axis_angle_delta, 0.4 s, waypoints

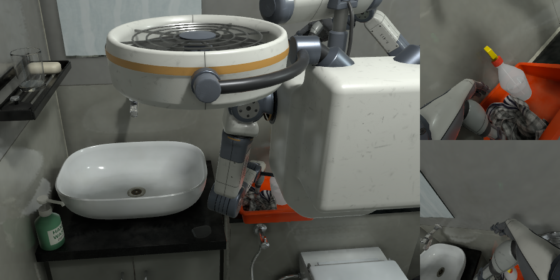R 442 -39 1228, -2 75 -66, 100 -3 -6, 96, tips 15 -12 123, 21 106 124, 4 106 125, -13 107 122, -28 104 102. L 449 49 723, 32 -10 -94, -89 31 -33, 90, tips 15 7 124, 21 -97 126, 4 -100 125, -12 -101 122, -28 -100 104. Camera -772 342 1544, 88 -8 -46, -10 -100 0

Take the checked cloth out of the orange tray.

right position: 0.0 0.0 0.0
left position: 1.2 -0.4 -6.5; rotation: 0.00 0.00 1.00 0.5; gripper: 7.3; thumb: 0.0 -1.1 0.0; index: 0.0 0.7 0.0; middle: 0.0 0.8 0.0; ring: 0.0 0.8 0.0; little: 0.0 0.2 0.1
